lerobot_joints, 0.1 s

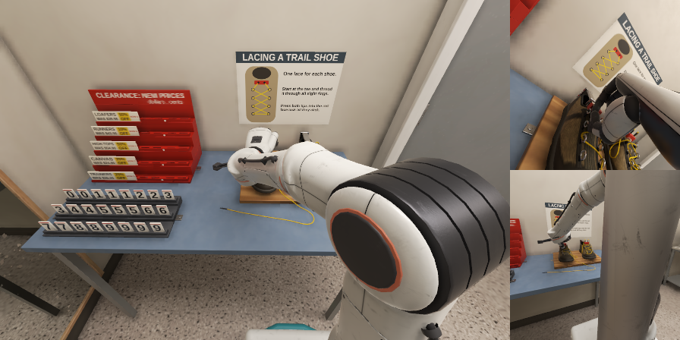R joints -25 7 117 -120 45 105, 718 142 120, 57 -22 -79, 80 -7 60, 0, tips 24 58 155, 27 75 157, 9 64 89, -14 61 79, -31 59 72. Torso joints 309. Base. Camera 27 158 587, 78 1 -63, 2 -100 0
{"j1.pos": -25.1, "j2.pos": 6.6, "j3.pos": 117.2, "j4.pos": -119.9, "j5.pos": 45.3, "j6.pos": 104.8, "grip.pos": 0, "thumb_x.pos": 24.3, "thumb_y.pos": 58.1, "thumb_z.pos": 154.9, "index_x.pos": 26.7, "index_y.pos": 75.4, "index_z.pos": 156.9, "middle_x.pos": 9.0, "middle_y.pos": 63.9, "middle_z.pos": 89.3, "ring_x.pos": -14.0, "ring_y.pos": 61.1, "ring_z.pos": 79.2, "little_x.pos": -31.1, "little_y.pos": 59.2, "little_z.pos": 71.7, "t1.pos": 309.5, "forward.pos": 0.0, "left.pos": 0.0, "turn_left.pos": 0.0}

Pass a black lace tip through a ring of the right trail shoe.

{"j1.pos": -25.8, "j2.pos": 7.2, "j3.pos": 116.7, "j4.pos": -119.6, "j5.pos": 45.9, "j6.pos": 104.4, "grip.pos": 0, "thumb_x.pos": 27.3, "thumb_y.pos": 77.7, "thumb_z.pos": 143.6, "index_x.pos": 30.4, "index_y.pos": 56.4, "index_z.pos": 144.6, "middle_x.pos": 9.0, "middle_y.pos": 64.0, "middle_z.pos": 89.3, "ring_x.pos": -14.2, "ring_y.pos": 61.5, "ring_z.pos": 78.9, "little_x.pos": -30.5, "little_y.pos": 59.2, "little_z.pos": 71.8, "t1.pos": 309.5, "forward.pos": 0.0, "left.pos": 0.0, "turn_left.pos": 0.0}
